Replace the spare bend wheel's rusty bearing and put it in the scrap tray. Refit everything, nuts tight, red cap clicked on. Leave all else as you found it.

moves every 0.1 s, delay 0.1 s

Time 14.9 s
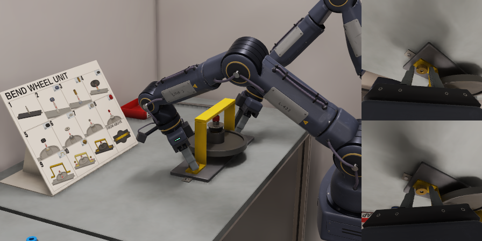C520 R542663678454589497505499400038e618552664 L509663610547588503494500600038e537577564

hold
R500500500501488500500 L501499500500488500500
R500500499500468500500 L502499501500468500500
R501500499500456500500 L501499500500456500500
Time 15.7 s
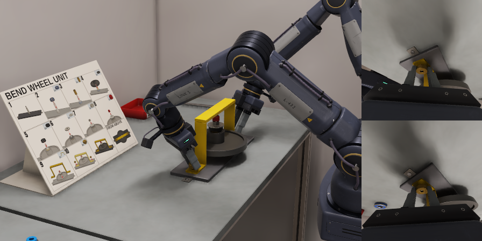C520 R542663678461589475554500416028e620557677 L509663611539589526445500583029e541570557

R501500499499439501500 L500499500500440500500
R501500499499439501500 L500499500500439500500
R501500500500439501500 L500499499500439500500
R501500500500440501500 L500499499500441500500
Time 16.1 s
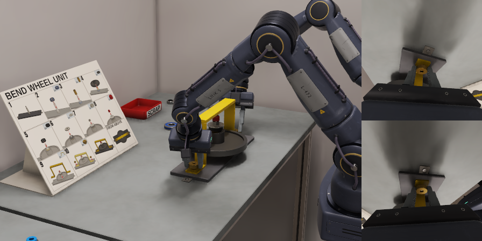C520 R543662678495588453599499488028e609569685 L508663611504588547401500510029e553558550

R501500500499444501500 L500499499500446499500
R501500501499450501500 L501500499500451499500
R500500501500463501510 L501499499500464500510
R500500501500481501500 L501499499500482500500
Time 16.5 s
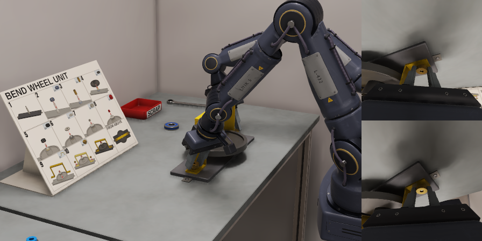C520 R543662678530588464577500564028e596579683 L508663611470588536424500435029e568551563

R499500500500504501500e503502505 L502499500500505499500
R500500499500526501500 L502499500500527499500
R501499499500540500500 L501499499500541500500
R500498499500550500500 L501498499500550500500
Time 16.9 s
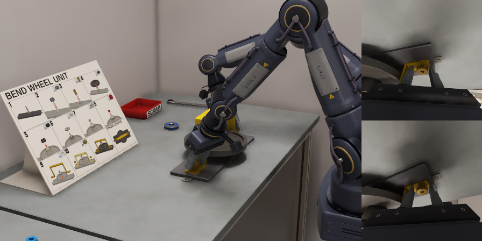C520 R543663678532588466573500569038e596580684 L508663611468588534428500430039e568551563

R499499500500556501500 L501498501500557500500
R500499501500560501500 L501498501501561500500
R500499500500561500500 L502499500501562500500
R500499500500561500500 L502500499501562500500
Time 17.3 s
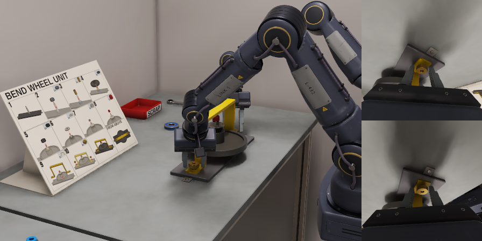C520 R542663678495588454600500491038e609569686 L508662611504589546400500508039e554558550

R499499501500560501500 L502500498500561500500
R500498501500562501500 L502500498500561499500
R500499501500560500500 L502500499500559499500
R500499500500556500500 L502500499500556500500
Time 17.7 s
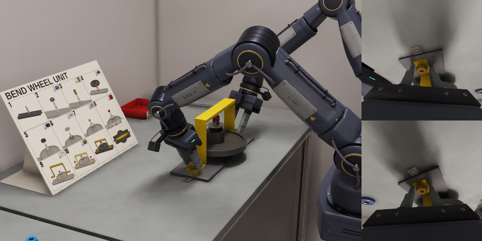C520 R542663678461588474556500417038e620557678 L509662611538589526444500583039e541570556

R500499500501550500500 L502499499500550500500
R501499501501541500481 L502499499500541500481
R500498500501525500500 L501500499500525500500
R500498501501509500500 L501500499500509500500
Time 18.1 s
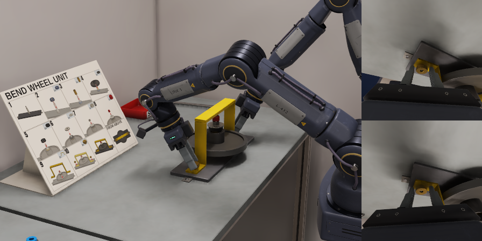C520 R542663678454588507485500401038e616550656 L509662610547588493514500599039e536580567

hold
R501500499
hold
hold
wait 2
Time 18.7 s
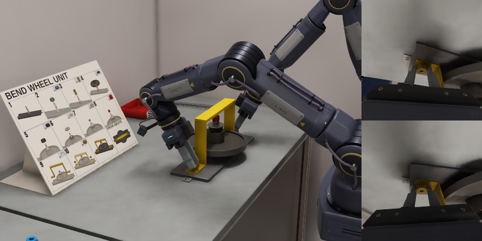C520 R542662678454588511477500403028e615550651 L509663610546588490522500597029e536580568

R501501499500481500500 L502499500499482500500
R501501498500463500500 L502499500499464500500
R501501498499453500500 L502499501500453500500
R501500498500447499500 L502499501500447500500
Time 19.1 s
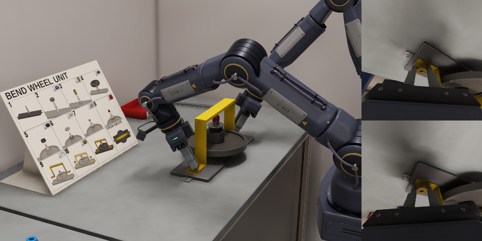C520 R542662678453588495511500401028e619551663 L509663611546588505489500599029e536578564

R501500498500441500500 L501499501500441499500
R501500498500439500500 L501499500500439499500
R501500499500440501500 L501499500500440500500
R501500499499439501500 L501499500500439500500
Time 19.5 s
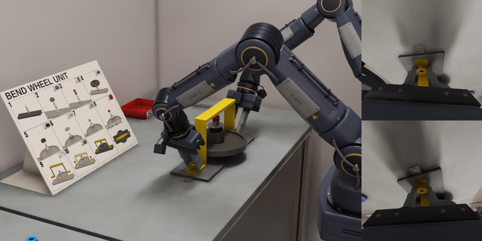C520 R542662678474589462582500442028e618560681 L508663611527588539418500557029e544567553

R502500500499439501500 L501499500500439499500
R502500500500440501500 L501499500500440499500
R501500501500442501500 L501499499499442499500
R501500501500449501500 L501500499499448499500
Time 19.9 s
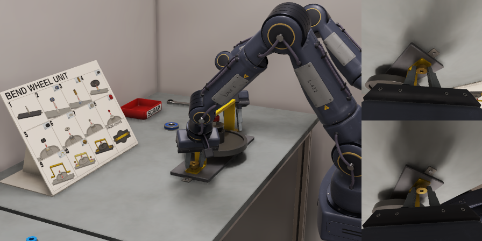C520 R543662678513588455596500526028e605573687 L508663611487588545404500473029e558555551

R501500501500453501510 L501500499500452499510
R500500501500466501500 L501499499500465500500
R500500501500483501500 L502499499500483500500
R500500500500506501500 L502500500500507500500
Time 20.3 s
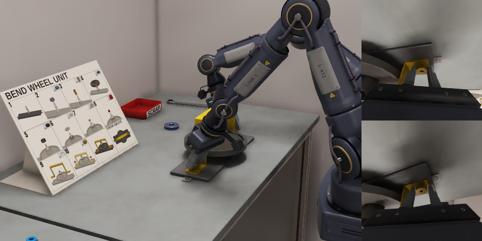C520 R543662678535588468567500575038e594581683 L508662611465589530434500425029e572550568

R501499499501528500500 L502500500500529500500
R500499499500542500500e523487514 L500498500501542500500
R499499499500550501500 L501497500501550500500
R499499500500557501500 L501498501501557500500
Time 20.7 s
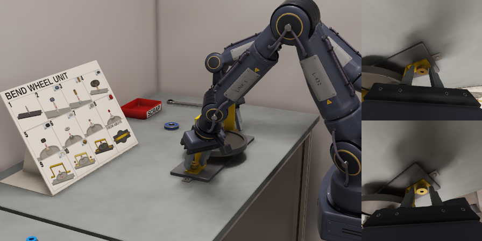C520 R543662678523588459587500549038e599578686 L508663611477589540413500451039e564552557

R500499499500560500500 L502499500501560500500
R500499500500561500500 L502499499501561500500
R500499500500561500500 L502499499501561500500
R500498501500561501500 L502500499500561500500
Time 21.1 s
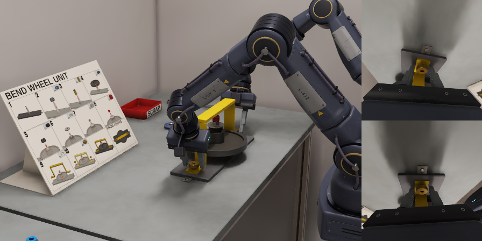C520 R542663678485588456594500467038e614566686 L509662611515589544405500533039e549561549

R500499501500560501500 L502500499500561500500
R500499501500561500500 L502500499500561500500
R500499501500555500500 L502500499500554499500
R500499500501548500500 L502499499500548499500
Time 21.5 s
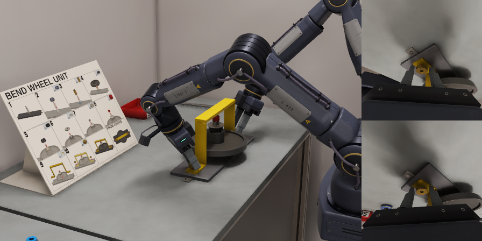C520 R542663678455588488524499403038e621554674 L509662611545588512476500597039e538574558

R500499501501539500481 L501499499500540500481
R500498500501525500500 L501500499500525501500
R500499500501505500500 L501500499500505500500e498504501
R501500500500482500500 L502499500500481500500e499497488
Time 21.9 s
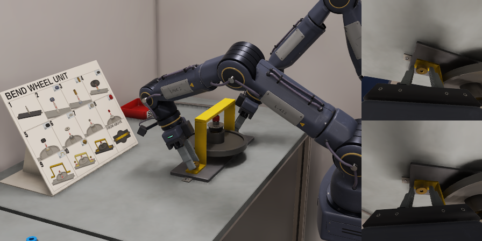C520 R542662678454588510478500402038e615550653 L509662610546588490521500598039e536580568

R501500500500464500500e516509552 L501499501500464500500
R501500499500453500500 L501499501499453500500
R501499498500444500500 L501499501500445500500
R501499498500440500500 L501499501500441500500
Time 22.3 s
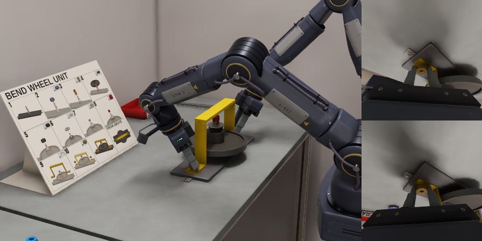C520 R542662678455588486530500405029e620553669 L509662611544588515469500595029e537576560

R501499498500438500500 L500499501499439499500
R501499499500440501500 L500499500499440499500
R501499499499440501500 L500499500499441500500
R501499499499439501500 L500499500499440500500
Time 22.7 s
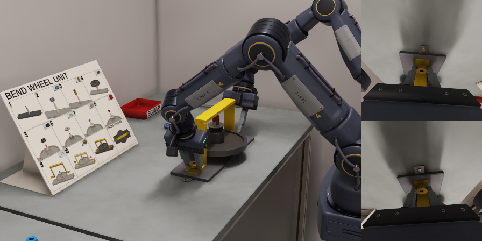C520 R542662678484589457593499463029e615563683 L508662611516588544406499535029e547564549

R501499500499439501500 L500499499500440499500
R501499500499442501500 L501499499500443499500
R501499500500449502500 L501500499500450499500
R501499501500453502510 L502500499500454499510
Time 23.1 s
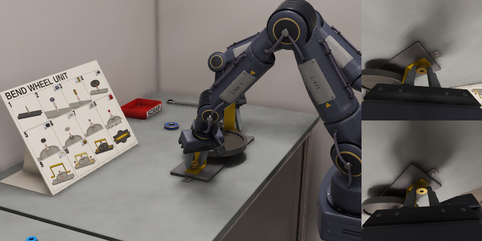C520 R543662678523588458589499546029e601576686 L508662611477588541412499453029e561553553

R501499501499468501509 L502499499500469499509
R500499501499486501500 L502499499500486499500
hold
hold
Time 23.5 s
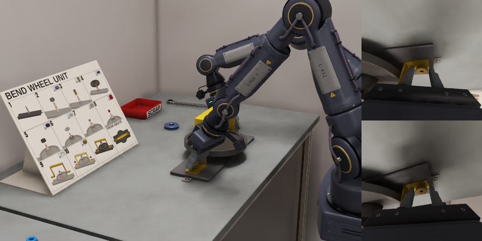C520 R543662678536588469565500576038e594581682 L508662611464588530436500423038e572550568

hold
R501500499
hold
hold
R501499499501518500500 L501500501500518500500
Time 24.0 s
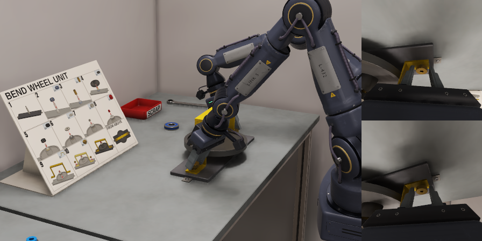C520 R543662678536588469565501576038e594581683 L508662611464588530436500424038e572550568

R500499499501536500500 L501500501500537500500e468507458
R500499499500547500500 L500498498500547500500
R500499499500553500500 L502498500501553500500
R500499500500559501500 L502498500501558500500
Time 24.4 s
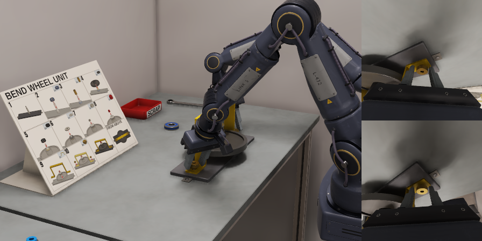C520 R543662678520588458591500542038e600577685 L508663611480589542409500457038e563552556

R499499500500560501500 L501499500501560500500
R500499500500560500500 L501499499501561500500
R500499500500561500500 L502500499501561500500
R500499501500561501500 L502500498500561500500
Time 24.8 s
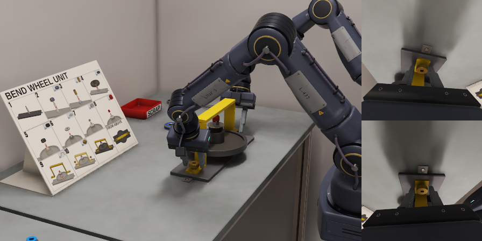C520 R542662678485588456595500469038e614564684 L508662611514589544405500531038e548562551

R500499501500560501500 L502500498500561500500
R500499501500558500500 L502499499500558500500
R500499501500551500500 L502499499500551500500
R500499501501547500482 L502500499500546500482
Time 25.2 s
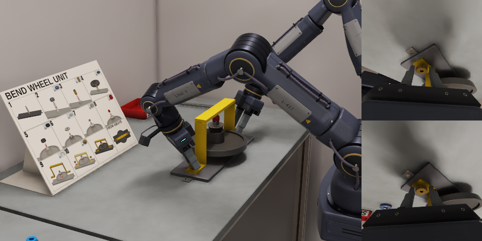C520 R542663678455588488526500403038e620553671 L509662611545588513474500597038e538575560

R501499500501534500500 L501500499500534500500
R500498500501516500500 L501499499499516500500
R501500500500493500500 L502499500499493500500
R500500499500471500500 L502499501500471500500
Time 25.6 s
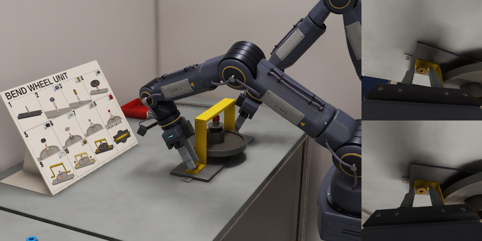C520 R542662678454588511477500403035e615550652 L509662610546588490522500598030e536580568

R501500498500458500500 L501499501500458500500
R501500498500449500500 L501499501500450500500
R501499498500442500500 L501499501500443500500
R501499498500439500500 L501499501500440500500
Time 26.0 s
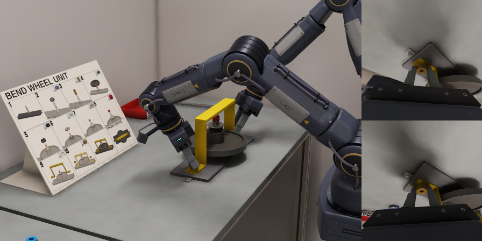C520 R542662678454588491520500402028e621554672 L509662611546588510478500598029e538574560

R501499498500438501500 L501499501500440499500
R501499498500438501500 L500499501500439499500
R501499499500438501500 L500499500499439499500
R501499499499440501500 L500499500499441499500
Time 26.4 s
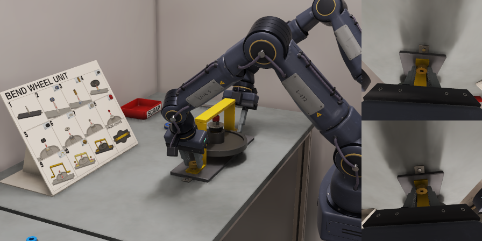C520 R542662678484589457593499464028e614565685 L508662611516588545406499534029e550561550

R501499500499440501500 L501499499499442499500
R501499500499444501500 L501500499500446499500
R501499500499450501500 L501500499500451499500
R501499500499459501510 L502500499500460499510
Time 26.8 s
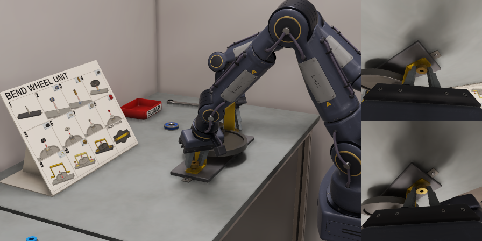C520 R543662678522588458589499546028e599577685 L508662611477588541412499453029e564552556

R500499500499476501500 L502499500500477499500
R500500500500497502500 L502500500500498499500
R501500499500520501500 L503500500499521499500
R501499499500537500500e520490514 L501499500500538500500
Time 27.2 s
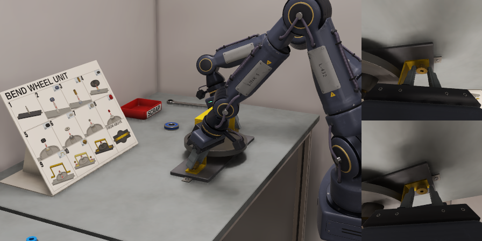C520 R543662678535588468567500574038e594581683 L508662611465588531434500425037e572550568

R499499499500547500500 L500498500500548500500
R499499499500554501500 L500498501500555500500
R500499500500559501500 L501498501501560500500
R500499500500562500500 L501499500501562500500
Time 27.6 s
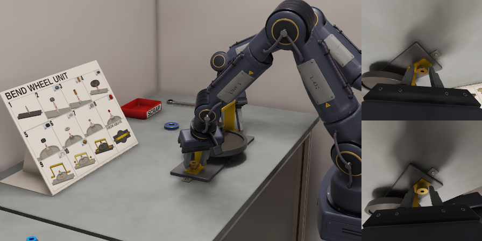C520 R542662677509588454598500520038e605574687 L508662611490589545402500479039e558554551

R499499500500561500500 L502499499501562500500
R500499501500561501500 L502500499500562500500
R500499501500560501500 L502500499500560500500
R500499501500561500500 L502500499500561499500
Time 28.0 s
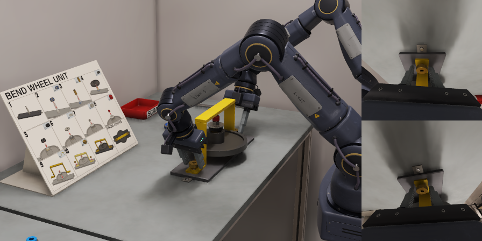C520 R542662678470588464577500436038e618561682 L509662611529589536423500564039e544566552

R500499501500557500500 L502500498500557499500
R500499501501550500500 L502500499500550500500e487525526
R501499500501545500481 L501499499500544500481
R501498500501532500500 L501499499500532500500
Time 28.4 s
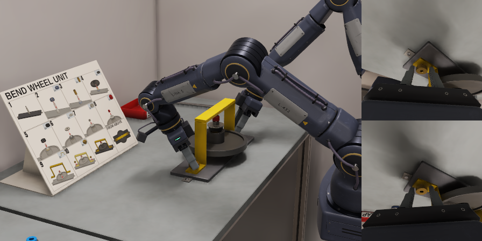C520 R542662678454589497506500400038e619552665 L509662611547588503493500600039e536578563

R500498500501514501500 L501499499500514500500
hold
R500500499500500500500
hold
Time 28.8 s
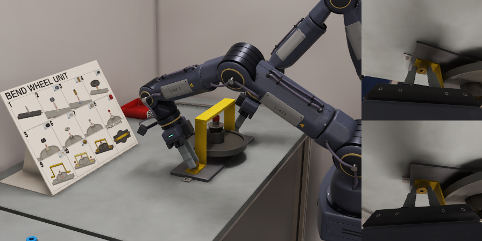C520 R542662678454588511477500403028e616550652 L509662610546588490522500598029e535581567

hold
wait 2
R500500499500482499500 L502499501500482500500
R500500499500463499500e514507552 L502499501500464500500
R500500498500452500500 L502499501500452500500
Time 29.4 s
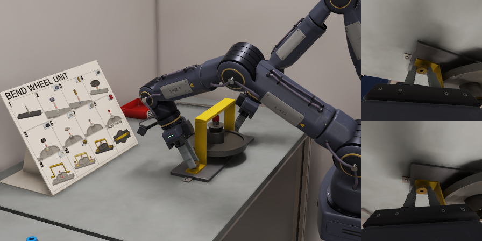C520 R542662678454588510479500402028e617550656 L509662610546588490520500598029e536580566

R500500498500446501500 L502499501500447500500
R501500498500441501500 L501499501500441500500
R501500498500440501500 L501499501500440499500
R501500498500440500500 L501499501500440499500
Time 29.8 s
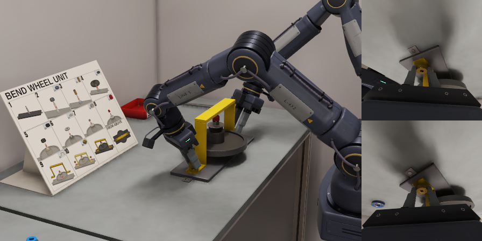C520 R542662678462588473559500419028e621557678 L509662611537588528441499581029e541570554

R501500498500439501500 L501499501499440499500
R501500499500439501500 L500499500499441499500
R501500499499439501500 L501499500500440499500
R501500500499441501500 L501499500500442499500
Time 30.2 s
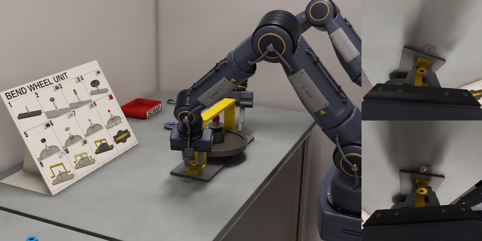C520 R543662678492589454598500482028e609569686 L508662611507588546401499516029e554558549

R501500500499448501500 L501500500500448499500
R501500500500454501510 L502500500500455499510
R501500500500466501500 L502500500500467499500
R500500500500484501500 L502499500500485499500
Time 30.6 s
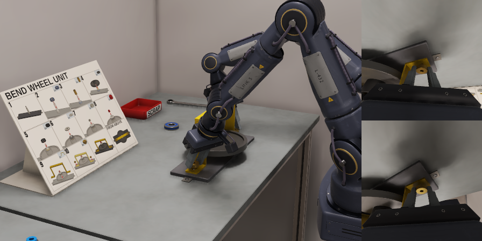C520 R543662678532588464575500566028e596580684 L508662611468588535426499433029e569550563

R500500500500507501500 L502500500500508499500
R500500499500528501500 L502500501500529499500
R500500499500542501500 L500499500500542499500e465510454
R500499499500550500500 L501498500500551500500
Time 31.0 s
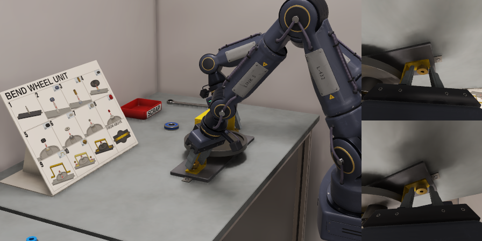C520 R543662678532588465574500568038e596579684 L508662611468588534427500431039e567550561

R500499500500558500500 L502498500501559500500
R499499500500560500500 L501498500501562500500
R499499500500561500500 L501499500501563500500
R500499500500561500500 L502499499501562500500
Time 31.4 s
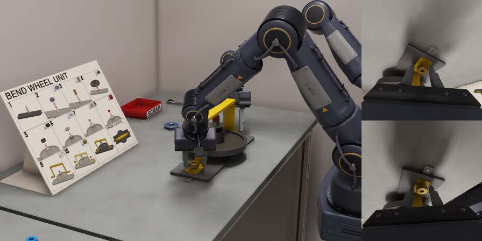C520 R542662678495588453599500488038e610569686 L509662611505589546401500511039e553558549

R500499500501560501500 L502500498500560500500
R500498501501561500500 L502500498500561500500
R500499501500560500500 L502500499500560500500
R500499501500555501500 L501500499500555500500
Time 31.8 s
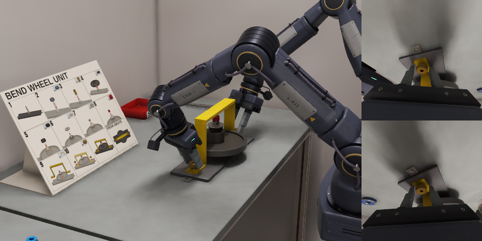C520 R542662678463588471562500422038e620556677 L509662611536589529437500578039e540571555

R501499501501548500500 L501500499500548500500
R501499501501540500481 L501499499499539500481
R500498500501523500500 L501499499499523500500
R500499500501503500500 L502499500500503500500
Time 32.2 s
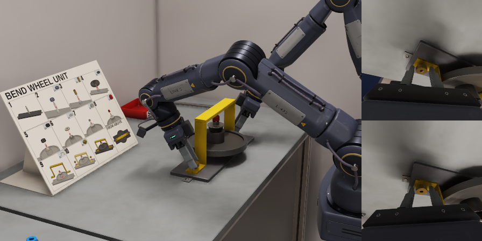C520 R542662678454589504491500400038e617550656 L509662611547588496509500600039e536580566

R500500500500480500500 L502499500500480500500
R500500499500464500500 L502499501500464500500
R500500498500454500500 L502499502500454500500
R500500498500447500500 L502499502500447500500
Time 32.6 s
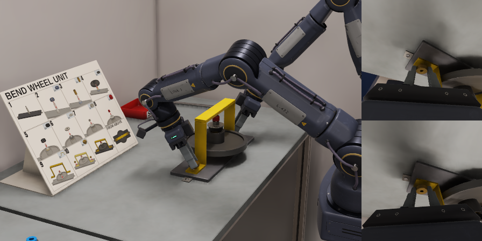C520 R542662678453588502497500400029e619551664 L509662611547588498503500600029e536578564

R501500498500440500500 L501499502500440500500
R501500498500438500500 L501499501500439499500
R501500498500439501500 L501499501500439499500
R501500498499439501500 L501499501500440500500
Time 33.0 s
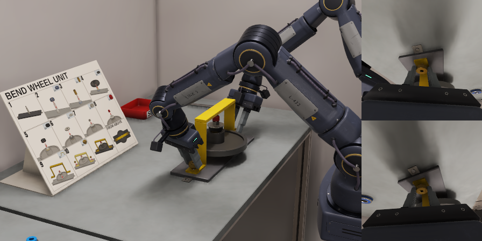C520 R542662678470589465576500435029e618560681 L509662611530588536423500564029e544566552

R501500499499439501500 L501499501500440500500
R501500499500438501500 L501500500500439499500
R501500499500441501500 L501500500500442499500
R501500500499449501500 L501500500500450499500
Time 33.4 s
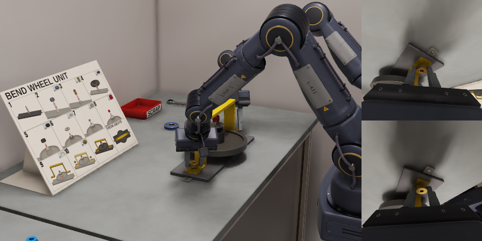C520 R543662678509588454598499519029e605573686 L508662611490588546402499480029e558555550

R501500500499454501510 L502500500500455499510
R501500500500468501509 L502500500500469499509
R500500500500485501500 L502500500500486499500
hold
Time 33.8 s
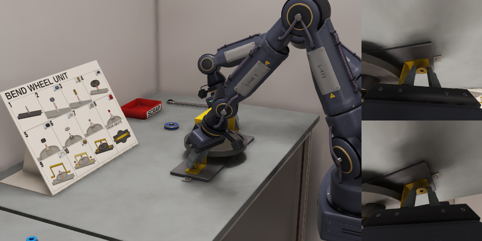C520 R543662678535588468567500574029e594581683 L508662611464588531434500425036e573550568

hold
hold
hold
hold
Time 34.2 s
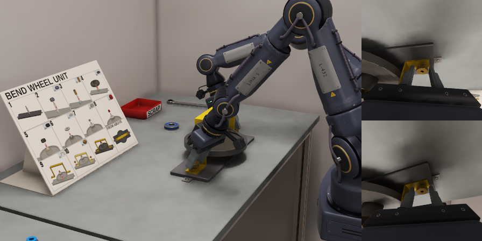C520 R543662678536588469565500576038e594581683 L508662611464588530435500424038e573550569

hold
R501499499500518500500 L501500500500518500500
R501499499500536500500 L501499501500536500500
R500499499500547500500e527484514 L500498499500547500500
R499499499500553500500 L502498500501554500500
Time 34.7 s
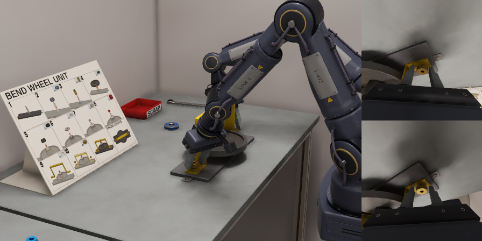C520 R543662678524588459587500550038e598579685 L508662611476589540414500449038e566551559

R500499500500559500500 L502498500501559500500
R500499500500560500500 L502498500501560500500
R500499500500561501500 L502499500501562500500
R500499500500561501500 L502500499501561500500
